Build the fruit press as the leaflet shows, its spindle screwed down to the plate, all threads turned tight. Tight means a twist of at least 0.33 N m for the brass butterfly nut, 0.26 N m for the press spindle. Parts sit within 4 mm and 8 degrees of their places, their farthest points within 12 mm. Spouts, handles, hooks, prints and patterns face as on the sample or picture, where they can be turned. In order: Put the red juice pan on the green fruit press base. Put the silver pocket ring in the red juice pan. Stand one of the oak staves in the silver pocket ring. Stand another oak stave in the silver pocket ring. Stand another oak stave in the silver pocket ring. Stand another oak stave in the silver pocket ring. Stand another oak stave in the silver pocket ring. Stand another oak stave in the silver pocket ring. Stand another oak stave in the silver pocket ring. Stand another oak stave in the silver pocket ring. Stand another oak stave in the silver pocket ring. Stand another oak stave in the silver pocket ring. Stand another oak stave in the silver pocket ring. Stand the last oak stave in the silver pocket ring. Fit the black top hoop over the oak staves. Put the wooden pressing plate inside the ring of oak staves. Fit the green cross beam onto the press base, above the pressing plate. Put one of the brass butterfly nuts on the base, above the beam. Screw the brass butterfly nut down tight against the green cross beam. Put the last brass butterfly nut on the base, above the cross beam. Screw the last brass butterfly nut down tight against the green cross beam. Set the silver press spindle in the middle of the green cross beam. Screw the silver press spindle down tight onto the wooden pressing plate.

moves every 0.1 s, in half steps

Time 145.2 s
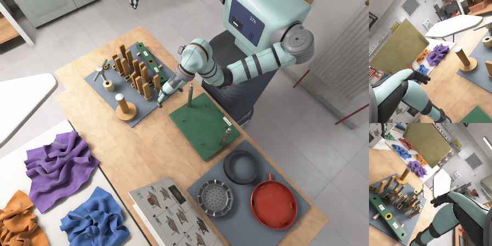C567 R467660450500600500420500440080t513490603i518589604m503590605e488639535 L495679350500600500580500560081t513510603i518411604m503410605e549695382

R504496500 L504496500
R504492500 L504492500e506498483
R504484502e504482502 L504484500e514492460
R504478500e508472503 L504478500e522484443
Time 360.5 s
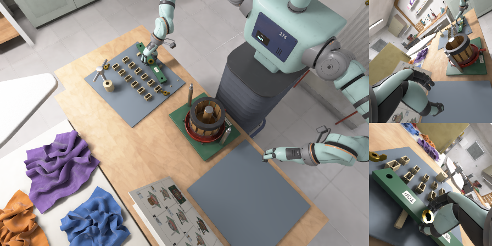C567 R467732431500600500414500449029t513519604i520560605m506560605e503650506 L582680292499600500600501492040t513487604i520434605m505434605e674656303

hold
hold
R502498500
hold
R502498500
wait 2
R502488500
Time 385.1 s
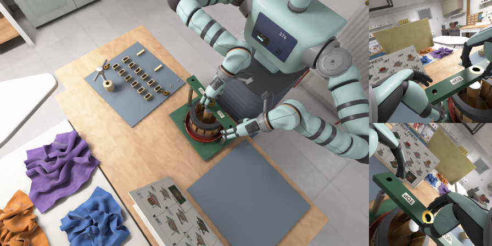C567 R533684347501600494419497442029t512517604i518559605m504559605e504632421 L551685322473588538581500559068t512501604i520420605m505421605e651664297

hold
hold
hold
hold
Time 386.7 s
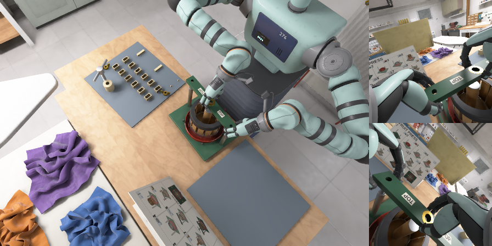C567 R533684347501600494419497442029t512517604i518559605m504559605e504632421 L551685323473588538581500558039t513486604i520434605m505434605e651664297

Lt503469491i498516497m499515495
Lt504460483i498522494m499521492
Rt505542480i500478492 Lt504468486i498518495m499518494
Lt503472490i499517496m500517495
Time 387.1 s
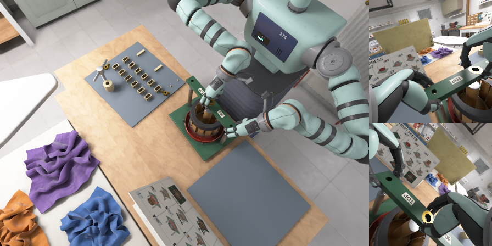C567 R533684347501600494419497442029t512517604i519559605m504559605e504632421 L551685323472588538581500558029t513479604i520438605m505437604e651664297

Lt502478493i499514497m500514497
Lt502483495i499511498m500510497
Ri497480492 Lt501487497i499507499m500507498
Lt500491498i500505499m500505499
Lt500494499i500503500m500503500
Lt500495499i500502500m500502500
Lt500497500i500501500m500501500
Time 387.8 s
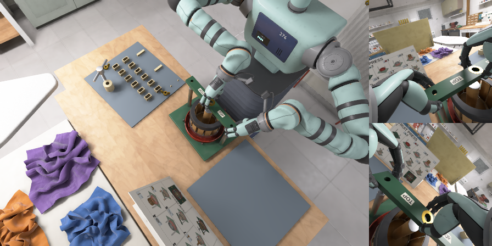C567 R533684347501600494419497442029t512517604i521559605m504559605e504632421 L551685322472588538581500559032t513483604i520438605m505438605e651664297

Lt500498500
Lt500497500
Lt500494499
Lt501493499i500502500
hold
Lt501492499i500503500m500503500
Lt501493499m500503499
Lt500494499
Lt500496499
Lt500497500i500502500m500502500
Lt500497500
hold
Rt506542480i496479492
Lt501497499
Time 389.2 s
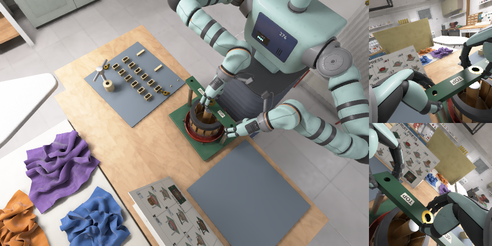C567 R533684347501600494419497442029t512517604i521559605m504559605e504632421 L551685323473588538581500558033t512484605i520439606m505439606e651664297

R502490504 L501498506i500501499m500501499
R502494504 L501502506t500498499
R503496506 L500504504t500498500
R500498504 L500506504t501493500i500502500m500502500e494518503
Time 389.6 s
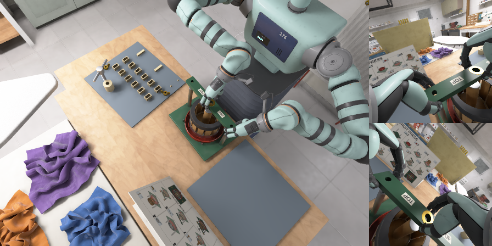C567 R533685347501600494419497442029t512517604i519559605m504559605e504633421 L551686323473588538581500558033t512484604i520439605m505438605e651665297

R500498504 L502506504t501487498i499504500m500504499e496516502
R502500504 L502506504t502481496i499508499m500507498
R502500504 L500506504t501485496
R500498504 L500506504t501490498i500506499m500506499
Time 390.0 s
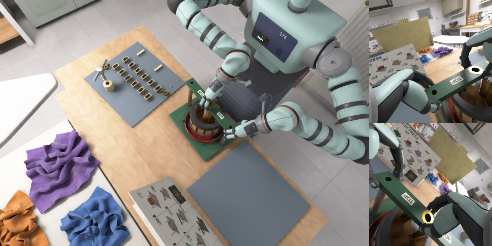C567 R533688347501600494419497442029t512517604i519559605m504559605e503634421 L551688322473588538581500558031t512482604i520439606m505438605e651667297

R501498506 L501506506t501493498i500504499m500504499
R503500506 L501506506t501495499i500503499m500503499
R502500504 L502506504t501496500i500502500m500502500
R502500504 L502506504
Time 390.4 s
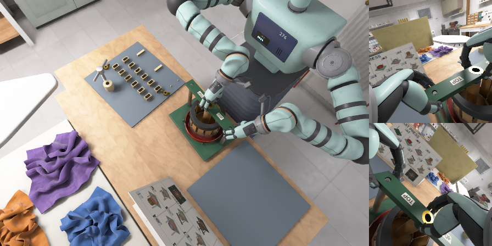C567 R533690347501600494419497442029t512517604i519559605m504559605e503636420 L551691322473588538581500558032t513483605i520438605m505438605e652669298

R500500504 L500506504t501492499m500503500
R500500504 L501506506t501494499m500503499
R502500504 L501506506t501496499m500502499
R502498504 L501506506t500497499
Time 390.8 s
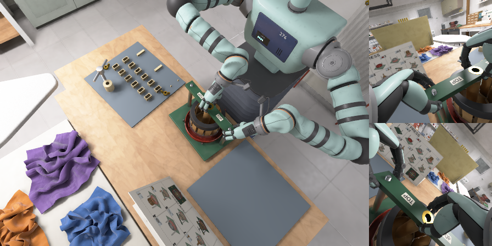C567 R533692347501600494419497442029t512517604i519559605m504559605e503637420 L551693323473588538581500558032t513483604i520438606m505438605e652670298

R502496504 L502504504t501497500
Lt501498500i499501500m500501500
Lt501497500m500502500
L500496504
hold
Lt501498500m500501500
hold
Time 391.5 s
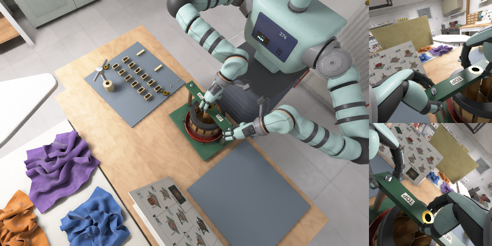C567 R533693347501600494419497442029t512517604i519559605m504559605e503638420 L551694323473588538581500558033t513484605i519438606m505438606e652671298

R500500504t503523493i499489497m500489496 Lt500499500i500501500
Rt499500500i500499500m500499500 Lt500499500i501500500m500501500
R503496506t500499500i500501500m500501500 L500494504t500501500i500499500m500499500
Rt500498500i500501500m500501500 Lt500502500i500498500m500498500
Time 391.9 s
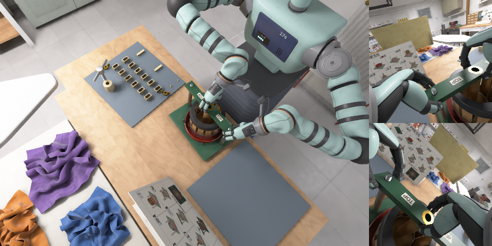C567 R533693347501600493419497442033t511515605i519561605m504561606e503638420 L551693323473588538581500558035t512485605i520437606m505438606e652670298

R500494504t500499500i500501500m500501500 L500480504t500503500i499497500m500497500
Rt500498500i500502500m500502500 L500458504t500503500i500497500m500497500
R500480504t501492500i500509500m500508500 L499442508496506498500t500505500i500494500m500495500
R500458504i500509500m501509500 L497438512491518495500
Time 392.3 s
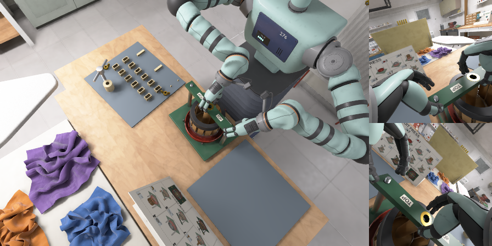C567 R533691347501600493419497442038t511513605i519564605m504564606e503637420 L551686323474589538582500557041t512488605i519434606m505434606e650666297

R487446508500496500500t501496500i500506500m501505500 L496444521485532492500i500497499m500497499
R463448510500492500500t501500500i500501500 L493454531479542488500
R433464516502486500500 L490460537475548489500
R404484523502482500500e456542570 L491464541473552491500
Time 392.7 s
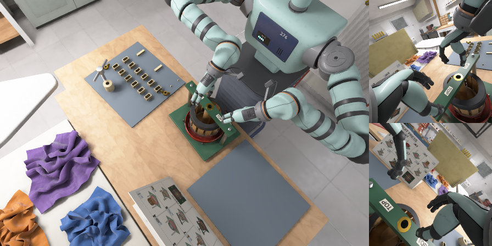C567 R522681349502600495424498435047t513509605i519569605m505569606e499634428 L550675329493596527597500525047t512490605i519431605m505431605e641658296

R391506533502480502500t500501500e453554584 L491466541471552495500
R392524543502480502500 L493466543471550497500
R407540553502480502500 L497472541474548499500e452492504
R427556565502480502500i501499500 L498478536476542503500e458500505
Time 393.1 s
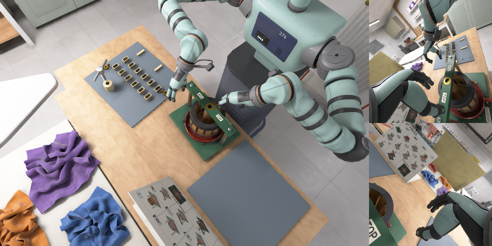C567 R502687357502600497433499426047t513510605i519569605m505569606e491645447 L549670336501600509600500492047t512490605i519431605m505431605e631655296

R444568575502480502500 L499494528482532502500
R457572581502480502500 L502518516490518501500
R467578582502482502500 L501524508
R473580580502482502500 L502510502500502500500
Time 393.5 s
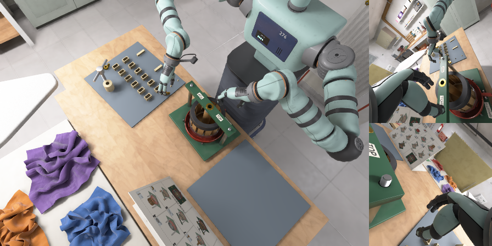C567 R490706377501600498447499415046t513510605i520568605m505569606e489655468 L548673340500600500597500476047t512490605i519431605m505431605e627657297

R476582571502482502500
R483582558502484502500
R489572542502488502500
R496558521
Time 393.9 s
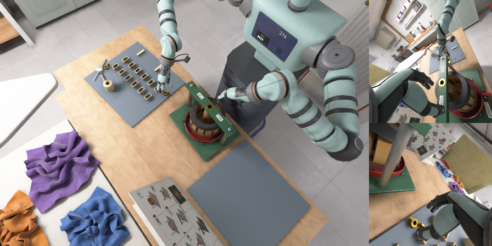C567 R487721387500600500456500410046t513510605i520568605m505569606e492662481 L548673340500600500597500475047t512490605i519431605m505431605e627657297

R501538506500498500500 L502498500
R502514500
R502500500
hold
hold
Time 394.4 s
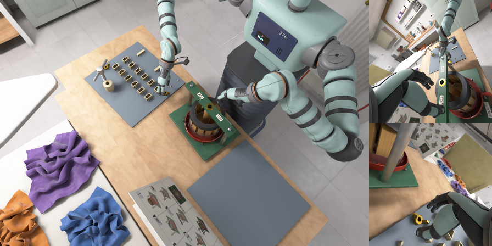C567 R486727388500600500457500410046t513510605i520568605m505569606e492665482 L548673340500600500597500475047t512490605i519431605m505431605e627657297

hold
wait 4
R504496498 L504498500
L504498498
hold
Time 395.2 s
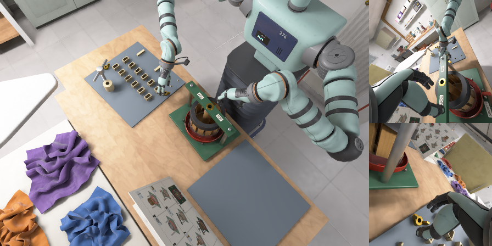C567 R487727388500600500457500410046t513510605i520568605m505569606e492666481 L548673339500600500597500475047t512490605i519431605m505431605e628657296

hold
hold
R500514500t500505500i500495500m500494500
R500530500500498500500
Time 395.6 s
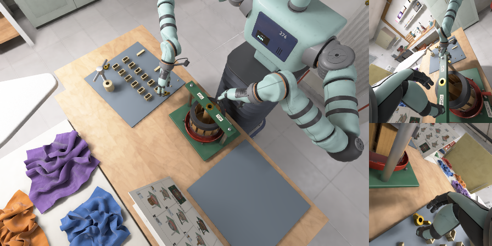C567 R486728388500600500457500410044t513511605i520568606m505568606e492666481 L548673339500600500597500475047t512490605i519431605m505431605e628657296

R502532500t500505500i500495500m500494500
R502528500500498502500t500504500i500494500m500494500
R502516500t500504500i500494500m500494500
Rt500504500i500494500m500494500
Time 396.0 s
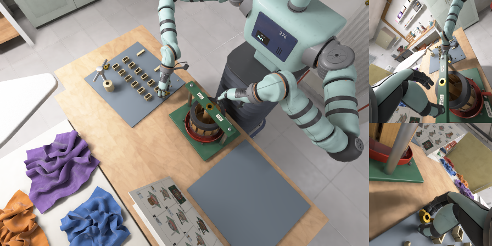C567 R486735387500600500458500409030t513517605i520559606m505559606e493670480 L548673339500600500597500475047t512490605i519431605m505431605e628657296

R502496502t500504500i500494500m500494500
Rt500505500i500494500m500494500
Rt500505500i500494500m500494500
Rt500505500i500494500m500494500
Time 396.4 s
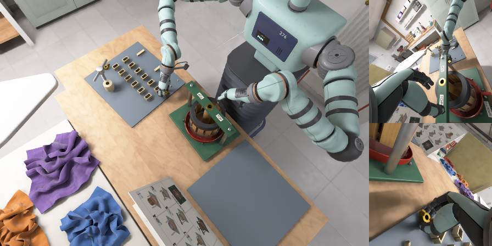C567 R486734388500600500458500409018t513522605i520552606m505552606e493670480 L548673339500600500597500475047t512490605i519431605m505431605e628657296

Rt500505500i500494500m500494500
Rt500501499i499497499m500498499
Rt500506498i499497499m500497498
Rt501512497i499496498m500495497
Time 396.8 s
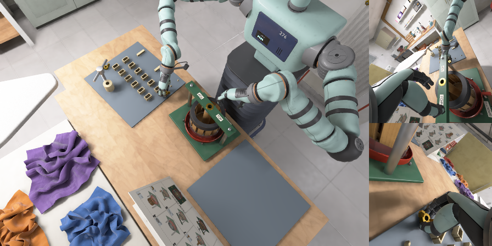C567 R486734388499600500458500409015t513522604i520550606m505550606e493670480 L548673339500600500597500475047t512490605i519431605m505431605e628657296

Rt501516496i499494498m500494497
hold
Ri498493498m500493497
hold
Ri498492497
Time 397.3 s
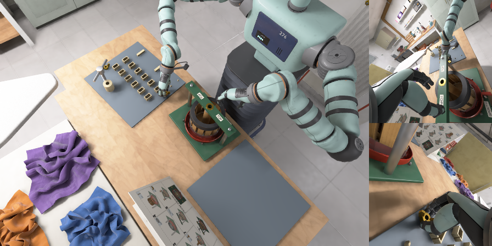C567 R486734388500600500458500409013t513524604i520550606m506550605e493670480 L548673339500600500597500475047t512490605i519431605m505431605e628657296

R502488500
R502478500
R502466502
R502452502
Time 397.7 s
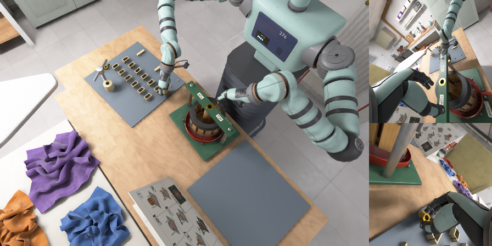C567 R486730387499600500458500409013t513524604i520550605m506550605e492668481 L548673339500600500597500475047t512490605i519431605m505431605e628657296

R504434500500498500500
R508420497500492500500
R517410488500484500500
R526404479500478500500
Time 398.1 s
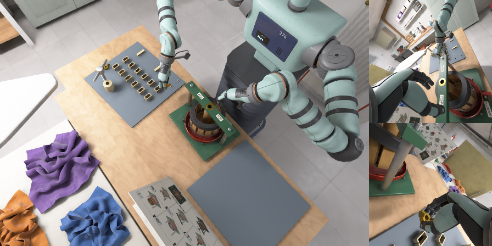C567 R488714386499600500464499407013t512523604i520550605m506550605e491659481 L548673339500600500597500475047t512490605i519431605m505431605e628657296

R535404472502474500500e493448475
R539406469502472498500
R545408469500472498500
R549412468500470500500
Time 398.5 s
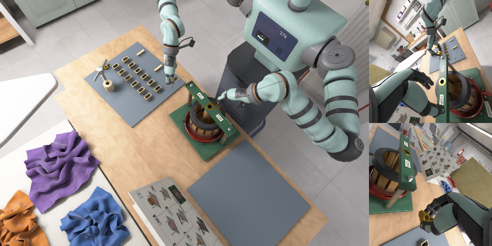C567 R496694380500600500484500401013t512523604i520550605m506550605e490648476 L548673339500600500597500475047t512490605i519431605m505431605e628657296

R559420469500468500500
R569432470500468498500t502514496i499493498m499493497
R569454474500470498500
R562476479500474500500
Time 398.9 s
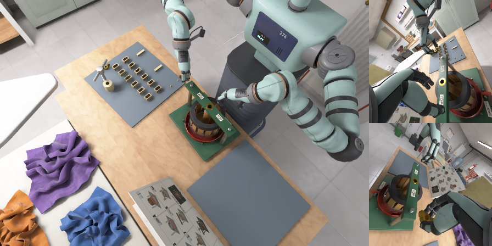C567 R508680373500600500505500400013t513524604i521550606m505550605e490643467 L548673339500600500597500475047t512490605i519431605m505431605e628657296

R541504487500484500500
R520524496498492500500
R506520501498496498500
R502506504
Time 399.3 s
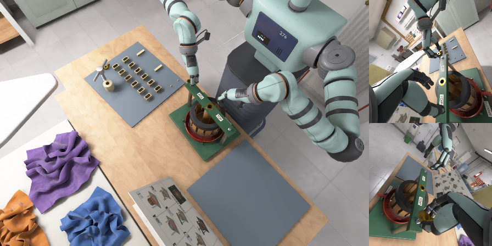C567 R515683371500600500516500401013t513524604i521550606m505549605e489645464 L548673339500600500597500475047t512490605i519431605m505431605e628657297

hold
hold
hold
hold
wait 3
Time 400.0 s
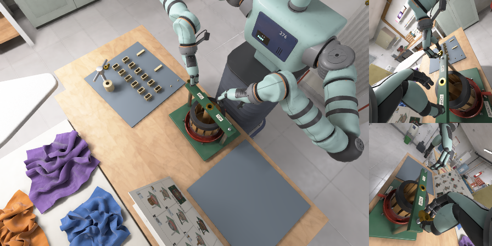C567 R516683371500600500516500401013t513524604i521550606m505549605e489645464 L548673339500600500597500475047t512490605i519431605m505431605e628657296

hold
R500498502
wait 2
R500500500502500500500
R500504498504500498500
R502508500
